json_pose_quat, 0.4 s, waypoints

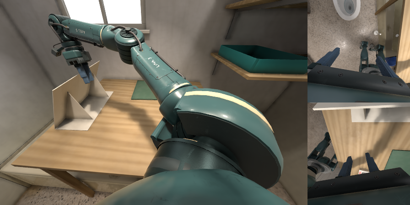R 557 -314 1094, -24 6 -97, 62 -76 -20, 40. L 307 281 1163, 0 0 -100, 0 -100 0, 110. Base. Head -61 38. Camera 72 -75 1304, 39 -69 -61, -87 -49 0
{"right": {"position": [0.557, -0.314, 1.094], "rotation": [0.069, -0.932, -0.341, 0.104], "gripper": 0.040}, "left": {"position": [0.307, 0.281, 1.163], "rotation": [0.000, 1.000, 0.000, 0.000], "gripper": 0.110}, "base": [0.000, 0.000, 0.000], "head": [-1.056, 0.661]}

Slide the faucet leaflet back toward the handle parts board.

{"right": {"position": [0.581, -0.315, 1.105], "rotation": [0.132, -0.979, -0.153, 0.018]}}
